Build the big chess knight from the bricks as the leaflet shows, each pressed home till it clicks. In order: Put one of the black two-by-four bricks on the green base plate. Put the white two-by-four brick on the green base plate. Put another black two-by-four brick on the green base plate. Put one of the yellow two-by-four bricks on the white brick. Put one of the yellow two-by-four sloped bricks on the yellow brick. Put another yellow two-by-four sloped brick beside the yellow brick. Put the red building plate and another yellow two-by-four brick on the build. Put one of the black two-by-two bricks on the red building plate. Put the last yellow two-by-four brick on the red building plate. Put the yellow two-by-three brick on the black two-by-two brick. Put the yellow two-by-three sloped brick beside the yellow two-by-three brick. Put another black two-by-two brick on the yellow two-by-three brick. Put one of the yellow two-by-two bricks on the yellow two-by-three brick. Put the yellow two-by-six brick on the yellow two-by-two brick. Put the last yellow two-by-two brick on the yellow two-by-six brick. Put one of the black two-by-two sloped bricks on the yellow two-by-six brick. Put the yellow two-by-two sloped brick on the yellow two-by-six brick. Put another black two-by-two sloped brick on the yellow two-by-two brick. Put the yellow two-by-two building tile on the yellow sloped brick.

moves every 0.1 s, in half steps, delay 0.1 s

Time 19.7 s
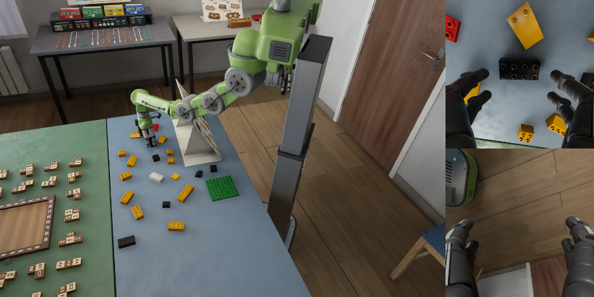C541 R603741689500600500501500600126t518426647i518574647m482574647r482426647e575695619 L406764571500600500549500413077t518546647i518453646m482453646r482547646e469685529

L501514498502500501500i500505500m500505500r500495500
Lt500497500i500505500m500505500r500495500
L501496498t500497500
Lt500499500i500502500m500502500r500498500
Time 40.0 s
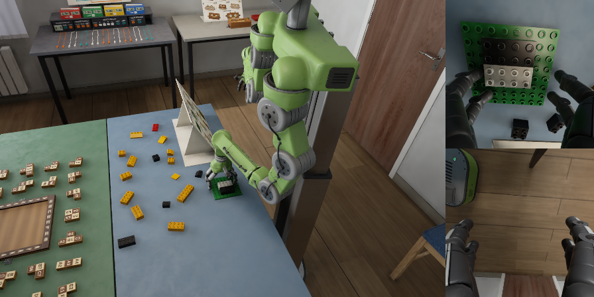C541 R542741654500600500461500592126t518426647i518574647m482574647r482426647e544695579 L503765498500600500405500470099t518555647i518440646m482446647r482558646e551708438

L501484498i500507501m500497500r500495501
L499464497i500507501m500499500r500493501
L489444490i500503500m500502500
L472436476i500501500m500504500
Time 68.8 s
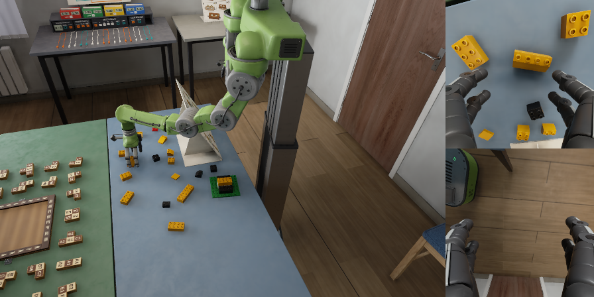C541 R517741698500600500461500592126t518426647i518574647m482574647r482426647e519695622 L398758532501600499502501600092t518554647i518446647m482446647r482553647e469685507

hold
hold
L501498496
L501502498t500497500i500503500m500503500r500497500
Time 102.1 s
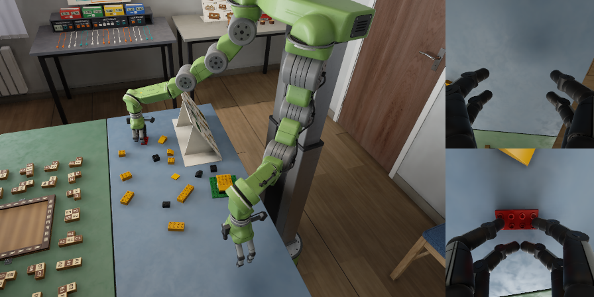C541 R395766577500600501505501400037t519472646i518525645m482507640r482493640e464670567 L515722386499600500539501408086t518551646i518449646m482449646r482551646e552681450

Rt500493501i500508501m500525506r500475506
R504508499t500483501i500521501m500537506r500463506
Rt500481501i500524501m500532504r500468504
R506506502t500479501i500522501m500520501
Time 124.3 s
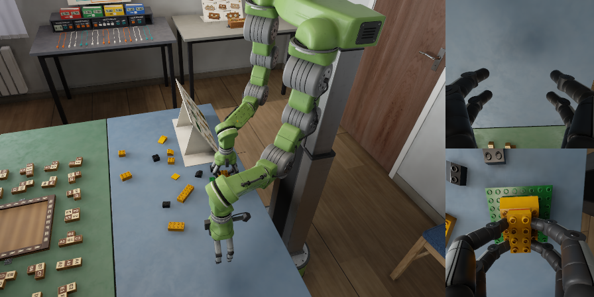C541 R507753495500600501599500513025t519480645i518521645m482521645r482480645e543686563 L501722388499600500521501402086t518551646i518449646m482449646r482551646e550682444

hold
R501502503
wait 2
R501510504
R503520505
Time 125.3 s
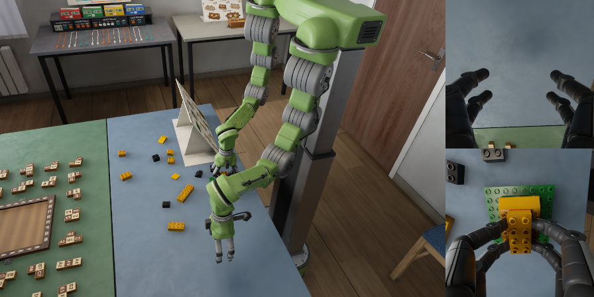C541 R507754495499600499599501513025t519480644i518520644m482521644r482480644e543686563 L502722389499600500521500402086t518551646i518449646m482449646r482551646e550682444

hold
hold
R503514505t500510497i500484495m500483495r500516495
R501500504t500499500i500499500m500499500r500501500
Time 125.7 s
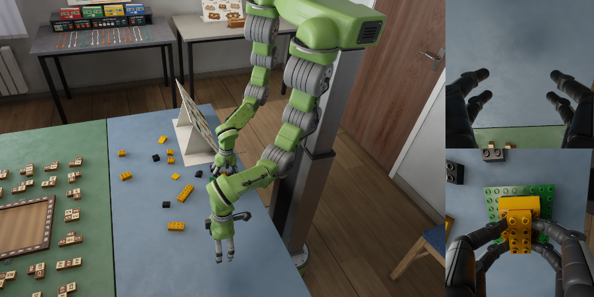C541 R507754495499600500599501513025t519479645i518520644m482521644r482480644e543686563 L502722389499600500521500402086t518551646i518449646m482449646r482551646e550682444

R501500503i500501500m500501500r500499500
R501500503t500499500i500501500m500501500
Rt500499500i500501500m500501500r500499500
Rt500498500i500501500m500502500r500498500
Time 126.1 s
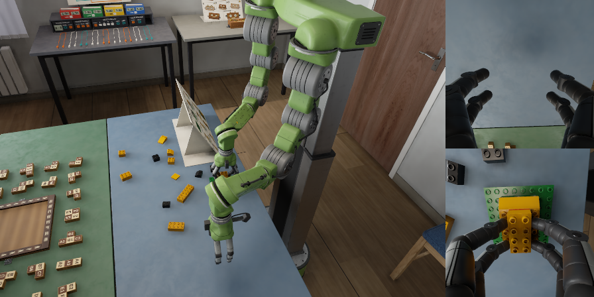C541 R507754495500600501599500513030t519477645i518523645m482524645r482478645e543686563 L501722388499600501521501402086t518551646i518449646m482449646r482551646e550682444

Rt500489501i500510501m500510501r500489501
Rt500488501i500512501m500511501r500486501
Rt500491501i500510501m500509501r500490501
Ri500505501r500495501
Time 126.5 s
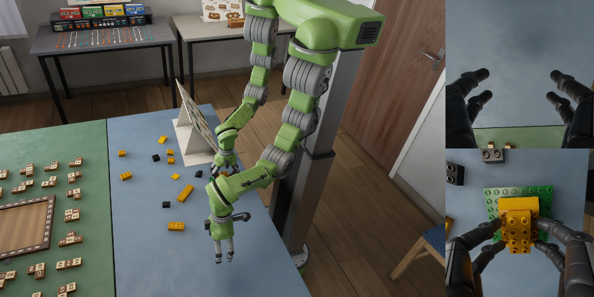C541 R507754495500600501599500513051t519466646i518533646m482533646r482466646e543686563 L501722388499600500521501402086t518551646i518449646m482449646r482551646e550682444

R499494502
R501482503
R501466503
R502446501
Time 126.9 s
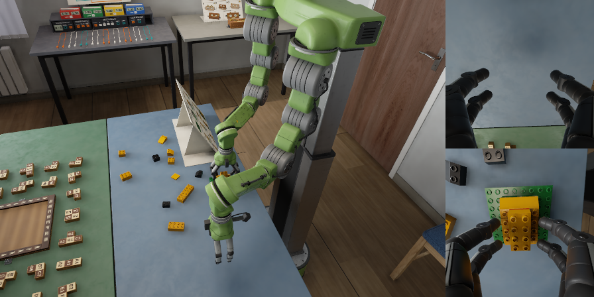C541 R507751495500600500599500513054t519465646i518535647m482534646r482465646e543686563 L501722388499600500521501402086t518551646i518449646m482449646r482551646e550682444

R502430501
R502424501
R502422501
R502422501
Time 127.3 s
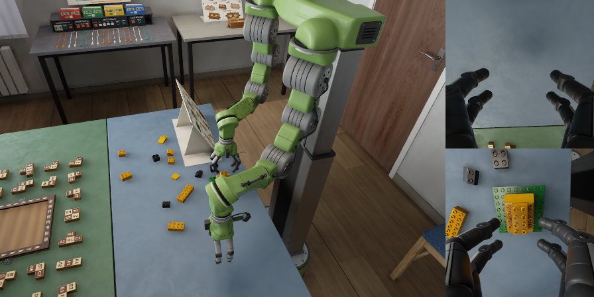C541 R507735495500600500599500513053t519465646i518535647m482534646r482465646e543682563 L501722388499600501521501402086t518551646i518449646m482449646r482551646e550682444

R501436503
R501466503
hold
hold
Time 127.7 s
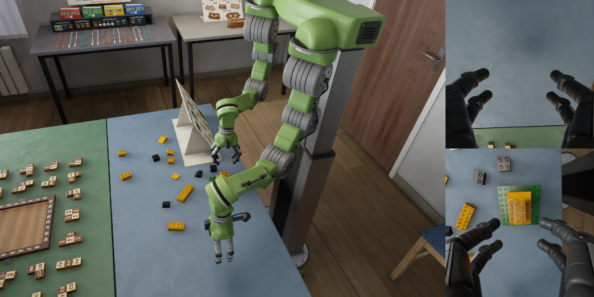C541 R507727495500600500599500513053t519465646i518535647m482534646r482465646e542680562 L501722388499600500521501402086t518551646i518449646m482449646r482551646e550682444

hold
hold
R502500501 B502500496
B508499483
B518499465
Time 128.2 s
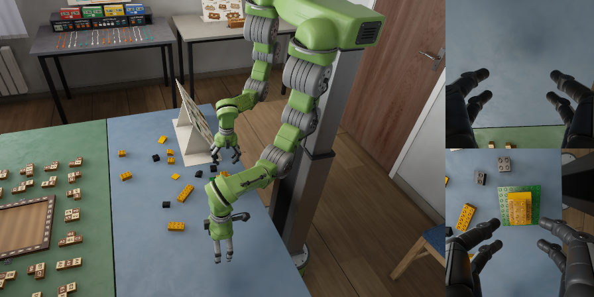C541 R506727496500600501599500511053t519465646i518535647m482534646r482465646e542680562 L499722389499600501519501402086t518551646i518449646m482449646r482551646e547682444

B527498449
B531498441
B531497441
B526498450
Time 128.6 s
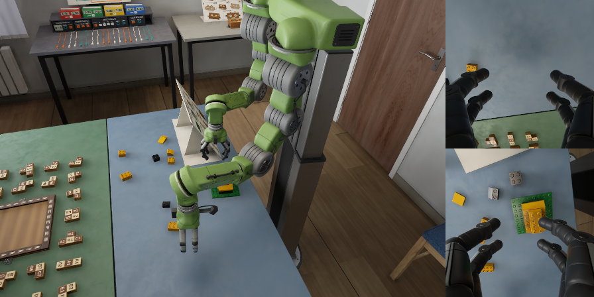C541 R491727505500600501600500495053t519465646i518535647m482534646r482465646e538680564 L467723401500600501504501400086t518551646i518449646m482449646r482551646e525682447

B518499467
B507500485
hold
hold
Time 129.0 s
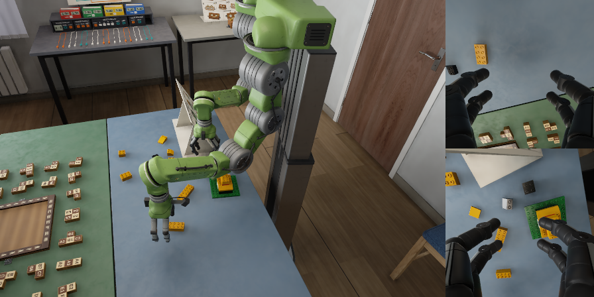C541 R487727509500600500599500489053t519465646i518535647m482534646r482465646e537680566 L456722407500600500498500400086t518551646i518449646m482449646r482551646e517682450

hold
hold
hold
hold
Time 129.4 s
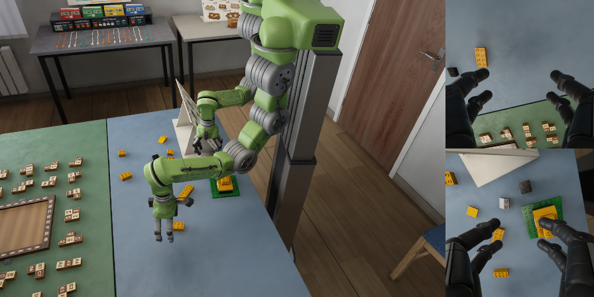C541 R487727509500600501599500489053t519465646i518535647m482534646r482465646e537680565 L457722406500600501498501400086t518551646i518449646m482449646r482551646e517682449

hold
hold
hold
hold
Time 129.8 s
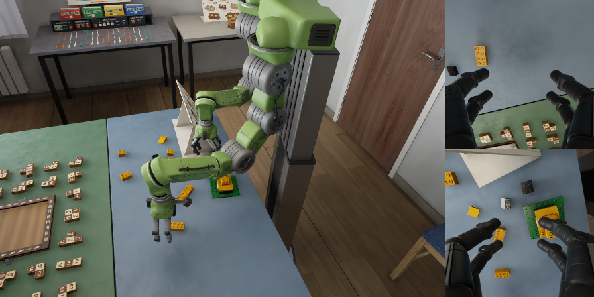C541 R487727509500600500599500489053t519465646i518535647m482534646r482465646e536680566 L457722406499600501498501400086t518551646i518449646m482449646r482551646e517682450

R499504502 L499504502
R497518501e498518499 L499518502e498518499
R499534502e500534500 L499534502e500534500
R502548501e502546501 L501548503e502546501
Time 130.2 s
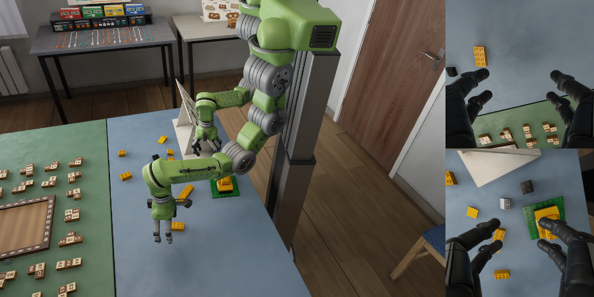C541 R487731509500600500599500489053t519465646i518535647m482534646r482465646e536683565 L456726406500600501498501400086t518551646i518449646m482449646r482551646e517685449

R502552501e502548501 L502552501e502548501
R504550501e500548500 L504548501e500548500
R504546501e500548500 L504544501e500548500
R501544503e500546500 L501544503e500546500
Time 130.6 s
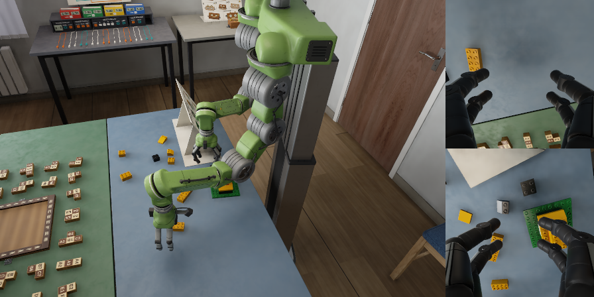C541 R487742509500600500599500489053t519465646i518535647m482534646r482465646e537693566 L457737406500600501498501400086t518551646i518449646m482449646r482551646e517695450

R501540503e500544500 L502540501e498544499
R501528503e498536499 L502526501e498536499
hold
L501500503
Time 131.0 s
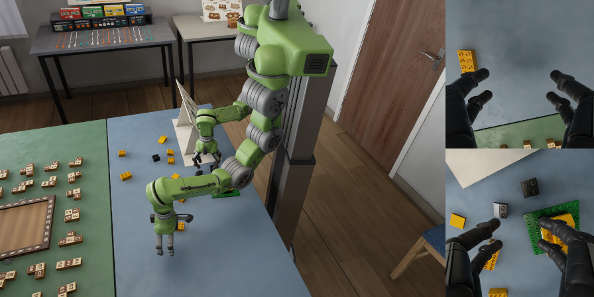C541 R487748509500600500599500489053t519465646i518535647m482534646r482465646e536701565 L456743406500600501498501400086t518551646i518449646m482449646r482551646e517702449

hold
hold
R502500501
R502492501 Lt500496500i500504500m500504500r500496500
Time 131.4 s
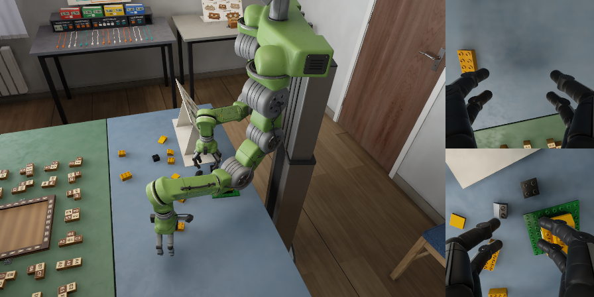C541 R487747509500600500599500489053t519465646i518535647m482534646r482465646e536700565 L456743406500600501498501400086t518551646i518449646m482449646r482551646e517702449

R502468501 Lt500491500i500510500m500510500r500490500
R499438502 L501500509500504500500t500489500i500512500m500512500r500488500
R495406503500502500500 L496502530500516500500t500491500i500505500m500505500r500495500
R477392505500506500500 L489504559500532500500i500505500m500505500r500495500
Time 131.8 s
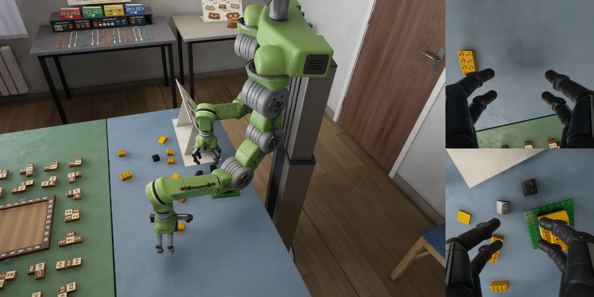C541 R486736509500600500599500489053t519465646i518535647m482534646r482465647e535695564 L456743409500600501493501400066t518540646i518459646m482459646r482541646e517702450

R439404513500516500500 L480506592500550500500t500501500i500509499m500509499r500491499
R404428521501524498500 L473508613499562502500t500501500i500501500m500501500r500499500
R385446527500530500500 L471510623499568502500t500496500i500504500m500504500r500496500
R382456532502532501500 L471512623500568500500t500498501i500498501m500498501r500502501
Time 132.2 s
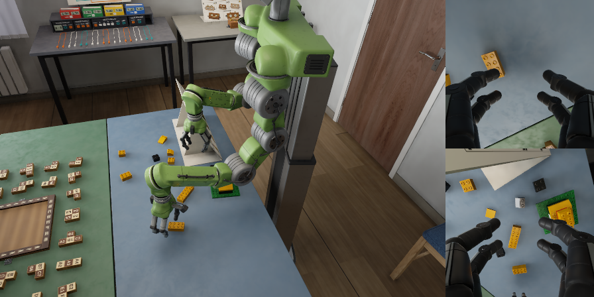C541 R469720512501600500596499474053t519465646i518535647m482534646r482465647e526684556 L451745430500600500454500411061t518539646i518462646m482463646r482537646e520703457

R382462538501534503500 L471512623502568501500t500499500
R382462543501536503500 L471512623502568501500i500499500
R385464548499538502500 L473512624502568501500m500499500r500501500
R389466555501538503500e420466492 L471510623502568501500e492502512
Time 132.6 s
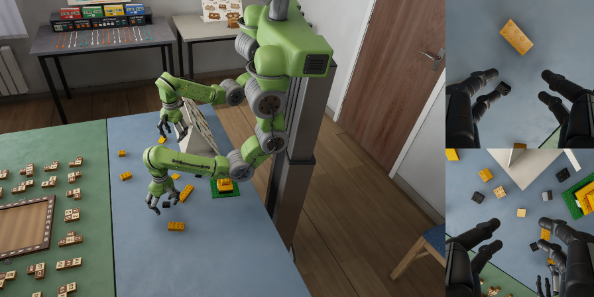C541 R445712521502600500587499450053t519465646i518535647m482534646r482465646e509676551 L445748455500600499418500443060t518538646i518462647m482462647r482538647e519703462

R392468565501542504500e420468500 L471510623502568501500
R397466573501544504500e423464508 L469510623502570501500e480500515
R407468583501546503500e431460517 L471512623502568501500e482502515
R415468590501546503500 L471512623502568501500e456490536
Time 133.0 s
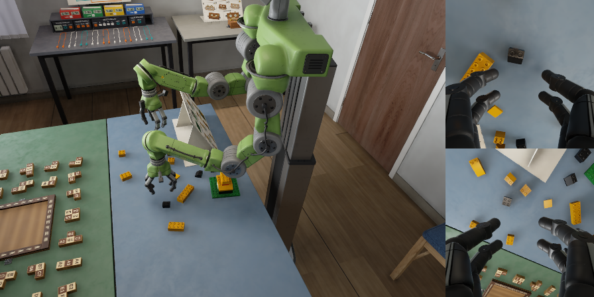C541 R423705536502600500568499426053t519465646i518535647m482534646r482465646e493668552 L439750481500600500401500490060t518538646i518462646m482462647r482538647e513703467

R425470599501548504500e445456532 L471510623500568500500e472494522
R437470607501550504500e472474522 L471510625500570500500e449482546
R453472615501550503500e462460544 L469512623502568501500e467490529
R464472621499548502500 L469512623502568501500e443474557
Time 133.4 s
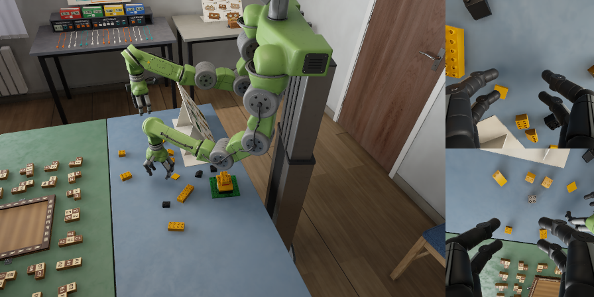C541 R410700557501600500538500408053t519465646i518535647m482534646r482465646e483659560 L432753506500600499407500538061t518538646i518462646m482462647r482538647e503700477

R478474623499546502500 L472514621502568501500
R492476626501546503500 L470510621502568501500
R506478627502544501500 L473514613502562501500
R515478625502542501500 L475512599502554501500
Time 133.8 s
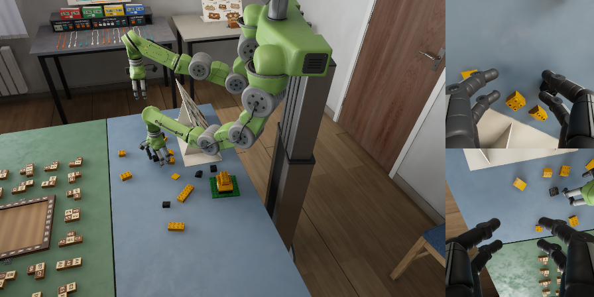C541 R407695584500600499506499400053t519465646i518535647m482534646r482465647e480655571 L427757531501600499435502576061t518538646i518462646m482462647r482538647e492692491

R524482624502540501500 L483512575504542501500
R531484622502538501500 L489508547503528503500
R540482621502536501500 L496504520503514503500
R545484616502534501500
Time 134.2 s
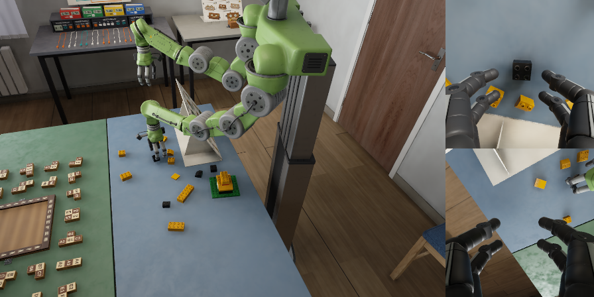C541 R412692610500600499479499402053t519465646i518535647m482534646r482465647e481653583 L424759543500600499454501589061t518538646i518462646m482462647r482538647e486685499

R546488608502530501500 L501498496
R542492594501526498500
R537496573501520498500
R526498549502512501500 L501500498500500500500
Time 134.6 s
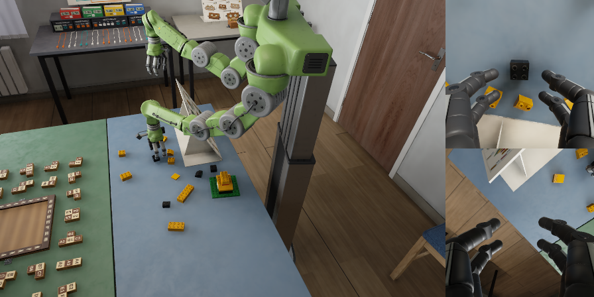C541 R421690630500600499460499408053t519465646i518535647m482534646r482465646e484652593 L424759543500600500454500589061t518538646i518462646m482462647r482538647e487686498

R514498522502506501500
hold
hold
hold
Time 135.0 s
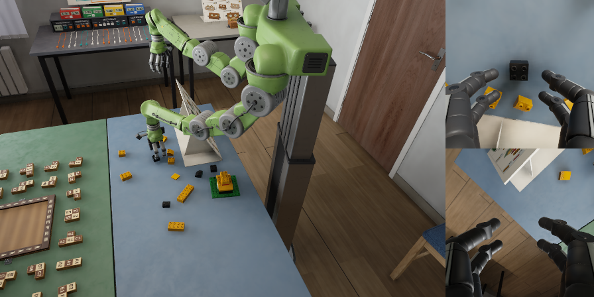C541 R422690633500600499458500409053t519465646i518535647m482534646r482465647e484652594 L424759543500600500454500589061t518538646i518462646m482462647r482538647e486685498

hold
R503498499
R503498497
R502496494
